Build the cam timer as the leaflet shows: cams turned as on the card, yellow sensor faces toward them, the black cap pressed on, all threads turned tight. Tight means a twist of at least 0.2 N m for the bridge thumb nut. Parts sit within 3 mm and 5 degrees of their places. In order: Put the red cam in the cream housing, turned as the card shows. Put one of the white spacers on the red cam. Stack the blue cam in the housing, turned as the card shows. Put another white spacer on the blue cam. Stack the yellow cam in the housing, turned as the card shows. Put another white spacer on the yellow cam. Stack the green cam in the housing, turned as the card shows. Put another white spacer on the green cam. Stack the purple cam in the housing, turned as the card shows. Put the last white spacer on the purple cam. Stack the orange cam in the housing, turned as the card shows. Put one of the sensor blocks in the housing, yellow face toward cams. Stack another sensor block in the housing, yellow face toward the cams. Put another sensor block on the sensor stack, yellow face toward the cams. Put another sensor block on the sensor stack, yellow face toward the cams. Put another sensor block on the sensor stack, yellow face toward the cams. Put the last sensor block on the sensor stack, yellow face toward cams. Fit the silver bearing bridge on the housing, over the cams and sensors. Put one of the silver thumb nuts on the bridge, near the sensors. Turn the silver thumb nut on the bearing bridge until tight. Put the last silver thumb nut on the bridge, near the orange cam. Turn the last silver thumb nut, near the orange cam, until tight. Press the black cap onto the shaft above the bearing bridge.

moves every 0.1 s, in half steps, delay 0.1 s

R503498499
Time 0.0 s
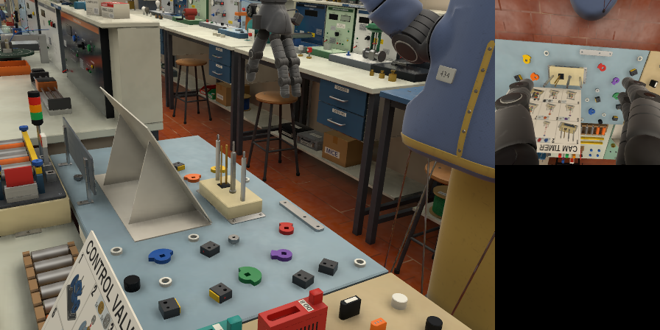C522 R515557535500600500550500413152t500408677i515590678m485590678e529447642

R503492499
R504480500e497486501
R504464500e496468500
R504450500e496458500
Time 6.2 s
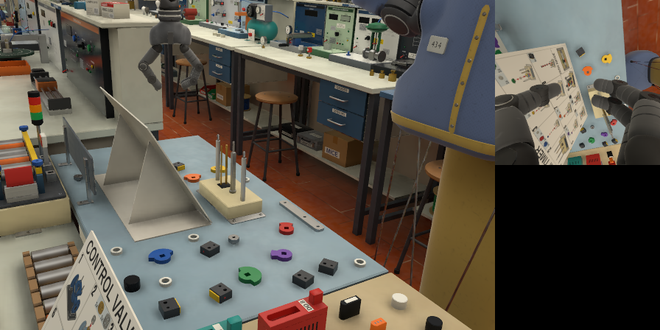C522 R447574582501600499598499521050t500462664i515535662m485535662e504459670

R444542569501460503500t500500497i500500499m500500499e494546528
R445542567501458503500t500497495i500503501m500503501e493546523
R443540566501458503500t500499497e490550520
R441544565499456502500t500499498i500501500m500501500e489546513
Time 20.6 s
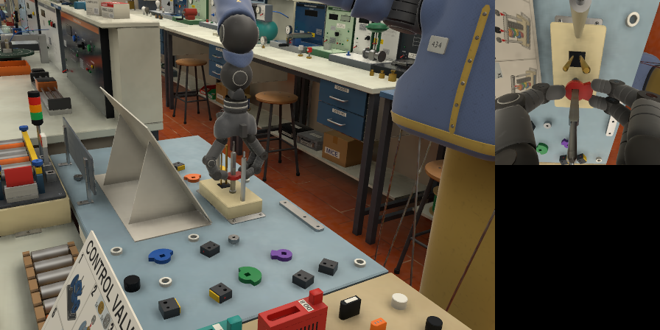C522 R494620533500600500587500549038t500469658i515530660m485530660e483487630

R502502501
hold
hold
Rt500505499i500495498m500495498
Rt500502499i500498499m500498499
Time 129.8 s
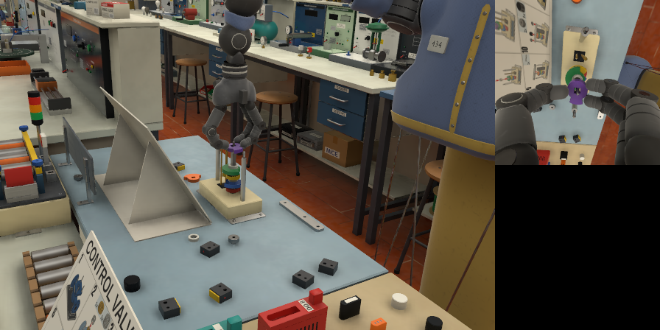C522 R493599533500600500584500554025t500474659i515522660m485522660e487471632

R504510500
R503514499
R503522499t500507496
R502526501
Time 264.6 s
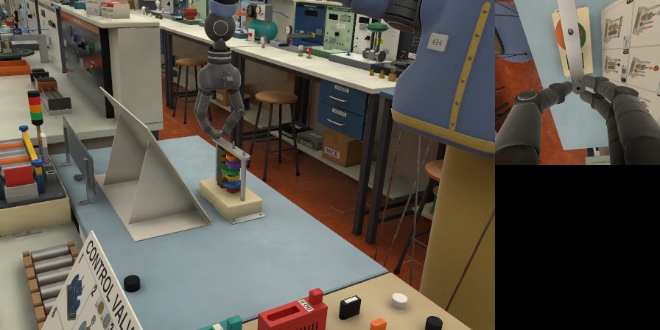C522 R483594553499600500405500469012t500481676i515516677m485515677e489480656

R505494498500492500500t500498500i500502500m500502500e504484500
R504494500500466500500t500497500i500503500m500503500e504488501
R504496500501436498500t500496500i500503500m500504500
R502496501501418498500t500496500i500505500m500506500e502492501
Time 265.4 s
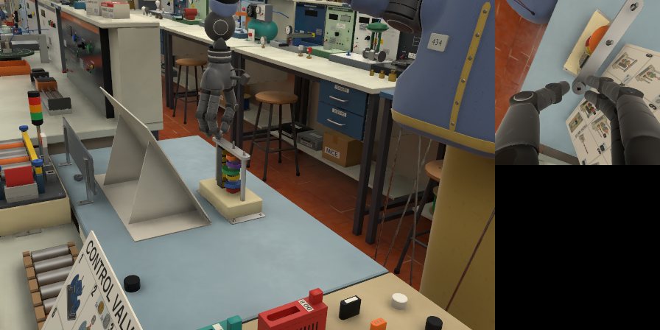C522 R483594553500600500455500411027t500475676i515524678m485525678e491474655

R501496498500406500500
R501496498500406500500e503492499
R501498498500408500500
R501498498500410500500
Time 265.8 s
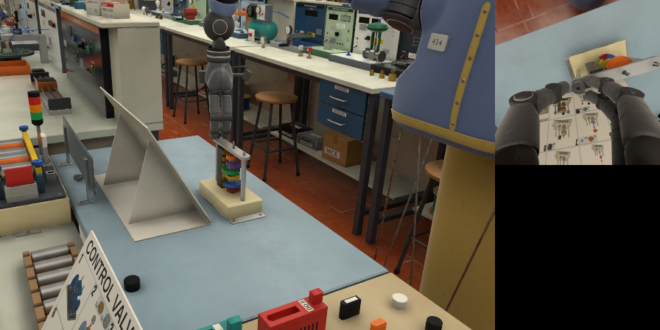C522 R483594553500600500525500403028t500474676i515525678m485525678e492472654

R501498498500410500500
R501496498500408500500
R503496499500406500500
R503498499500404500500e501492496
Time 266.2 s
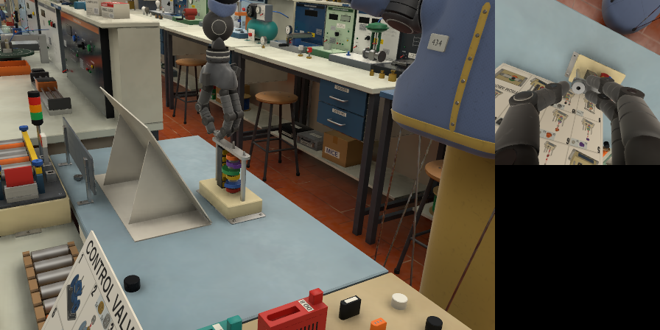C522 R482593553500600500581500441028t500474676i515525678m485525678e492471654

R503498497500404500500
R503496497500406500500e503488499
R503496499500406500500
R503496497500404500500e502490494
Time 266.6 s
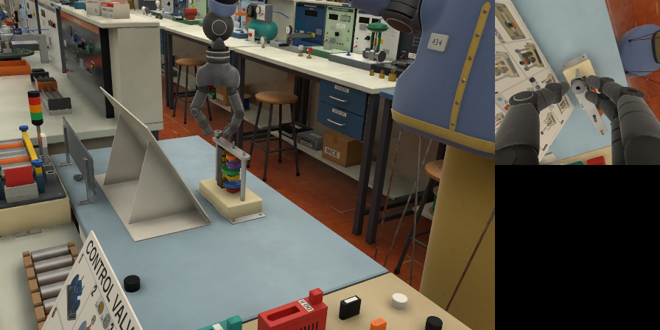C522 R482594553500600500600500510028t500474676i515525678m485525678e492468652

R503498497498404499500
R503496497498406499500e504488500
R504496500500406500500
R505496498500404500500
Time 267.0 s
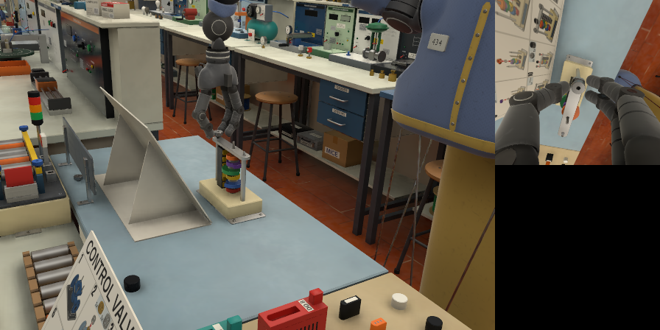C522 R482594552500600500568500573028t500474676i515525678m485525678e493465651

R504498500500404500500e504488495
R504498500500406500500
R505496498500406500500
R504496500500404500500e503488497
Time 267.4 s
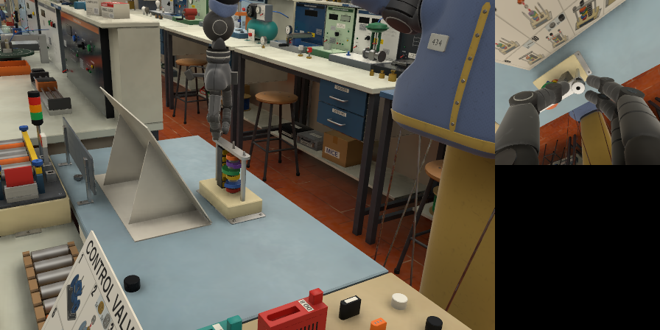C522 R483594552500600500503500600028t500474676i515525678m485525678e494461649

R504496501498404499500
R504496500498406499500e506486496
R504498500500406500500
R504496500500404500500
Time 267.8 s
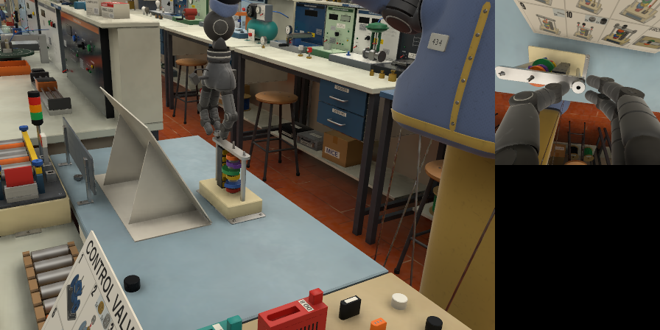C522 R483594552500600500436500577028t500474676i515525678m485525678e495458648

R504498501500406500500
R502498501500424500500e496512505
R502500501500448500500e487538518
R502500501500472500500
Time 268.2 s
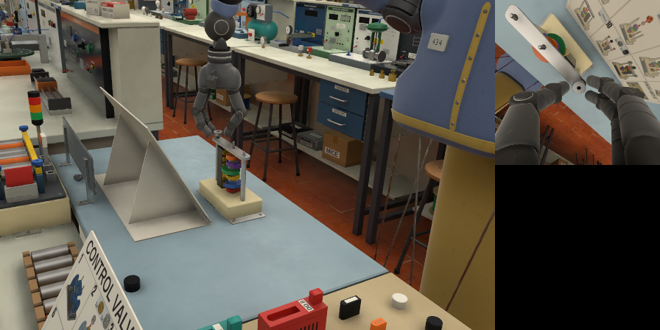C522 R483594552500600500404500527028t500474676i515525678m485525678e496457647

R502500501500490500500
hold
hold
R505496498500502500500t500502500i500498500m500497500e495520509
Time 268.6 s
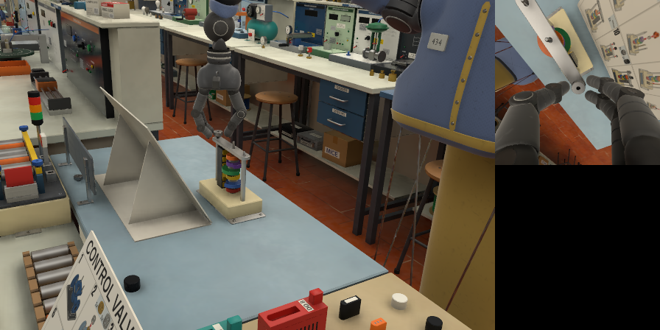C522 R483594553500600500400500508028t500474676i515525678m485525678e495460649

Rt500504500i500496500m500496500e492530514
R502498501500504500500m500496500e491530512
Rt500504500i500496500m500496500e492524510
R503498499500502500500t500504500i500496500m500496500
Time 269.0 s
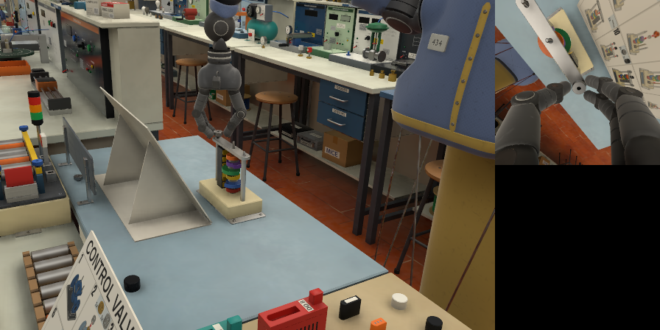C522 R483594553500600500401500510022t500478676i515522678m485522678e494464651

R504498500500508500500t500499500i500496500m500496500
R503496497500534500500i500496500m500496500
R503496497502564501500i500501500m500496500
R503498499502584501500t500502500i500499500m500499500
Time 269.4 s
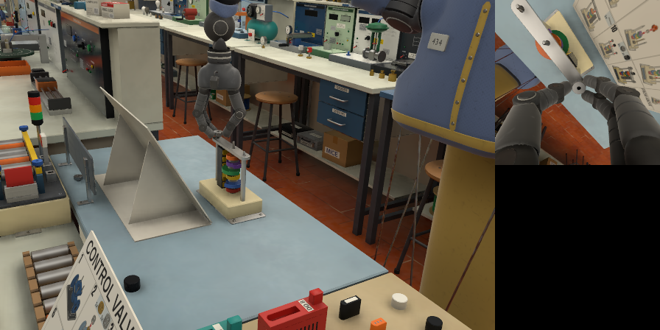C522 R483594552500600500402500522018t500478676i515519678m485518678e493466652

R503498499499590502500t500507498i500496498m500496498e497516507
R503498497499592502500t500512496i500491497m500493497
R503496497500594500500t500512496i500491497m500491497
R501496498500594500500i500491497e497516503
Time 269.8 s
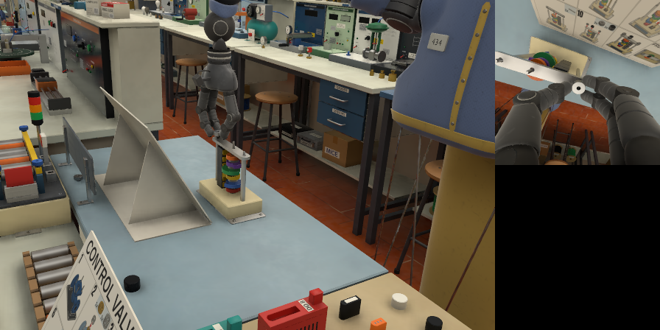C522 R483594552500600500430500571015t500479676i515518678m485517678e492469653

R501496498502594501500m500492497
R503496499502594501500e497510503
R501496498500592500500e500500500
R501496498499590502500t500511496
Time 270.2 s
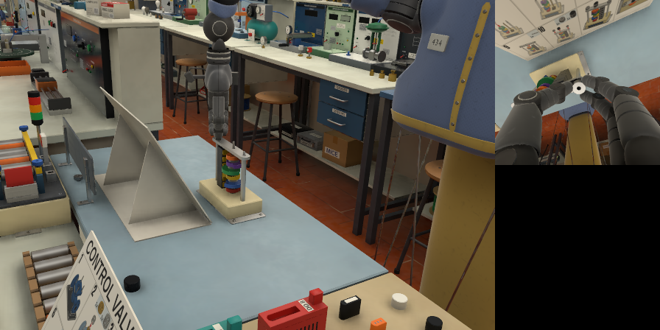C522 R483594552500600500502500600013t500481676i515517677m485516677e491472653

R502496501501592503500e498510506
R502496501502596501500
R502496501500596500500e498516506
R502496501500596500500
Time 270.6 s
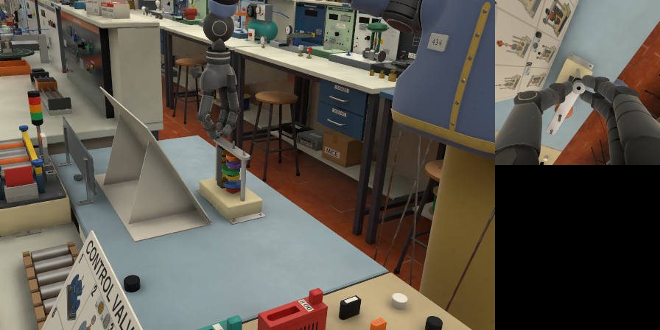C522 R482594552500600500559500581013t500481676i515517677m485516677e491473653

R502496501500594500500e497516507
R504496501500594500500
R504496501502594501500e496514509
R504496501502594501500
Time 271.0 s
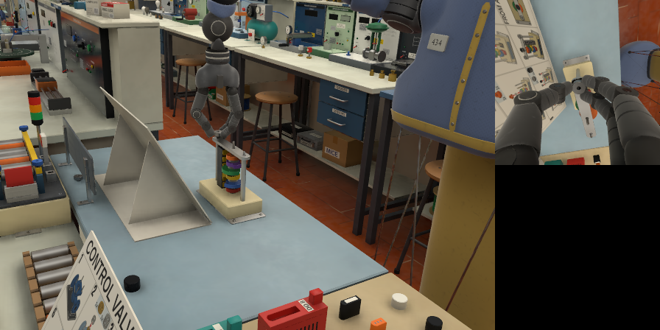C522 R482594552500600500599500513013t500481676i515517677m485516677e491475655

R504496501502594501500e497514507
R506496502500594500500
R506496502500594500500e499512508
R506496502500594500500
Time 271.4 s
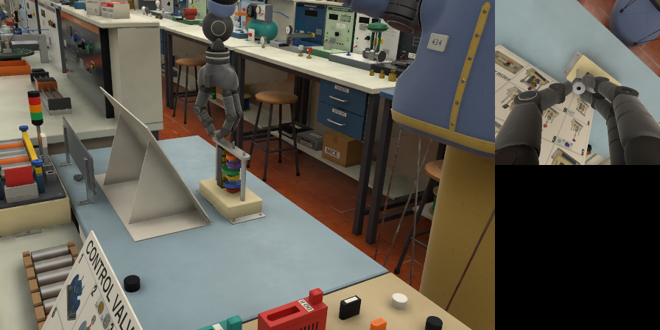C522 R482594553500600500583500445013t500481676i515516677m485516677e490478656

R506496500502594501500
R506496500502594501500e498510506
R506496500500592500500
R506496500500594500500
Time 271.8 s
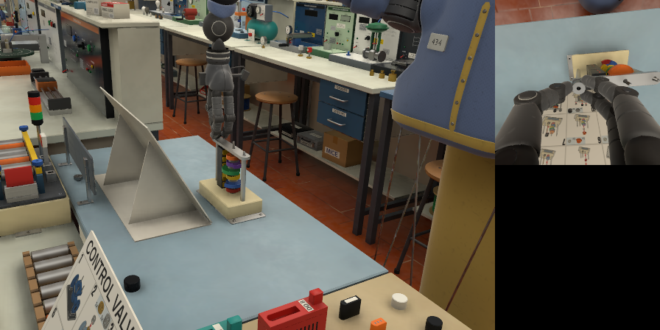C522 R482594553500600500527500404013t500481676i515517677m485516677e490480656

R506496500500594500500e499514504
R507496498500594500500
R507496498502594501500e497510501
R507496498502594501500
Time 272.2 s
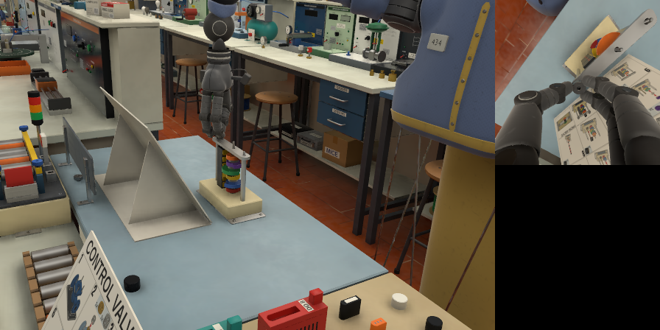C522 R483594553500600500458500409013t500481676i515517677m485516677e489483657

R508496497500592500500e499512504
R505496498500590500500
R505496498500562500500
R505496498500526500500
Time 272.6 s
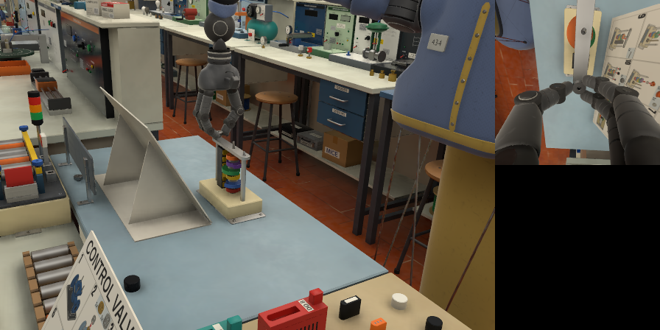C522 R483594553500600500413500450013t500481676i515517678m485516677e489484657

hold
hold
R505496498500496500500t500509496i500492497m500494498e503488499
Rt500504499i500497499m500497499e503480497
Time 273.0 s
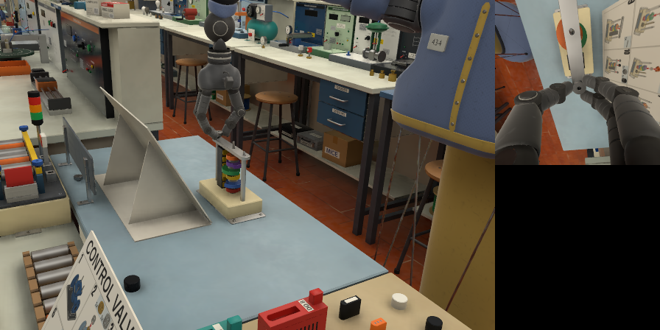C522 R483594553500600500405500469013t500481676i515517678m485516677e489485657

R505494498500496500500t500499500i500501500m500501500e504480495
R503492499500490500500t500498500i500502500m500502500e504482500
R503492499500462500500t500497500i500503500m500503500e504488501
R503494499500432500500t500496500i500503500m500503500e503490503
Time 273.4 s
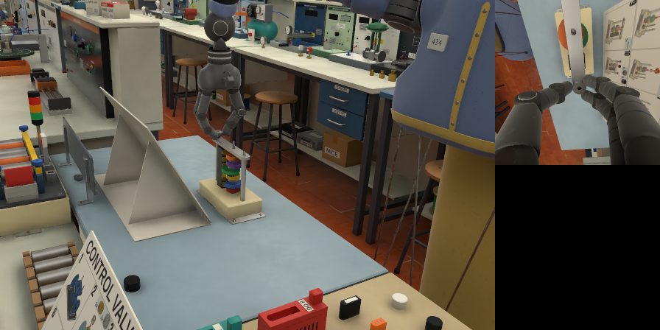C522 R483594553500600500406500465016t500480676i515519678m485518678e490480656

R502498501500414500500t500495500i500504500m500505500
R502498501500408500500i500504500m500506500
R500496500500406500500m500504500e502494501
R500496500500406500500
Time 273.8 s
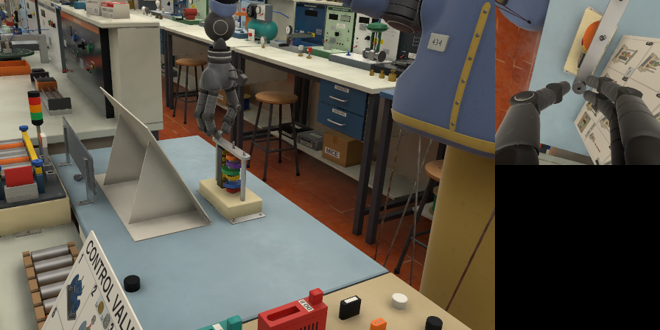C522 R483594553500600500435500424024t500476676i515522678m485522678e490478656

R501496498500406500500e502492501
R503498499500406500500e503490499
R503496499500406500500
R501496498500406500500e503490499
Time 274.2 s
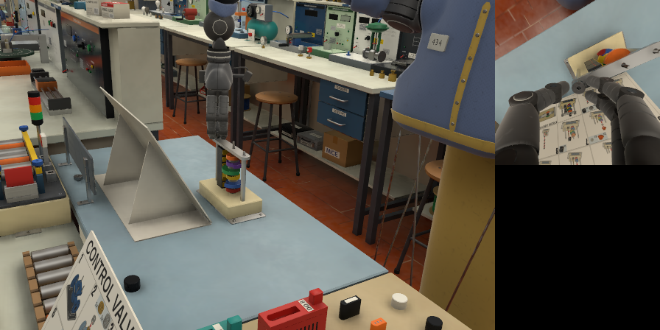C522 R483594553500600500509500400028t500474676i515525678m485525678e491476655

R501498498500406500500
R503498499500406500500e503492499
R503496499500406500500
R501496498500406500500e502490494
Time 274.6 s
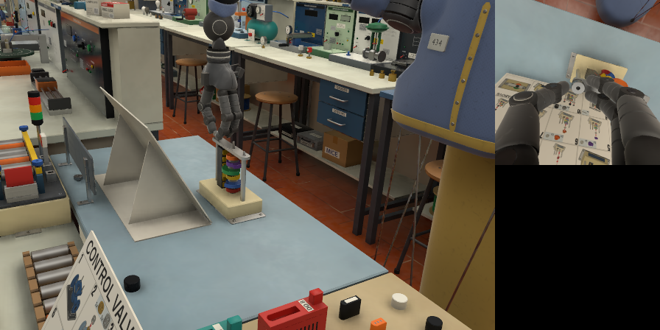C522 R482594553500600500572500431028t500474676i515525678m485525678e491473654

R501496498500408500500
R503496497500408500500
R503498497500410500500
R503498497500408500500
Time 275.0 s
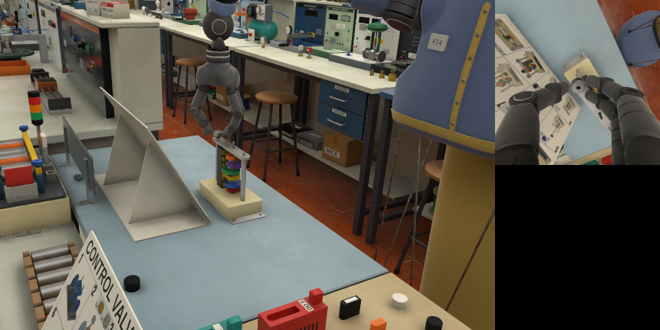C522 R482593553500600500600500494028t500474676i515525678m485525678e492471653

R503498497500406500500
R503496497500406500500
R503496497500406500500e502492501
R504496500500406500500
